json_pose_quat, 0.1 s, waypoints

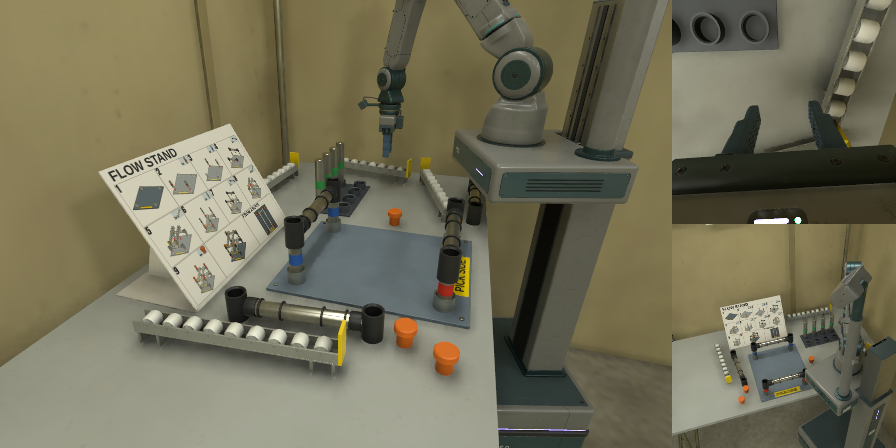R 346 -255 879, 0 0 -100, -22 -97 0, 50. Base. Camera 487 1030 1227, 2 -90 -43, -100 -2 0
{"arm": {"position": [0.346, -0.255, 0.879], "rotation": [0.001, 0.994, -0.113, 0.002], "gripper": 0.050}, "base": [0.000, 0.000, 0.000]}

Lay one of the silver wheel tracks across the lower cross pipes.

{"arm": {"position": [0.311, -0.335, 0.868], "rotation": [0.004, 0.970, -0.244, 0.002]}, "base": [0.001, 0.000, 0.001]}
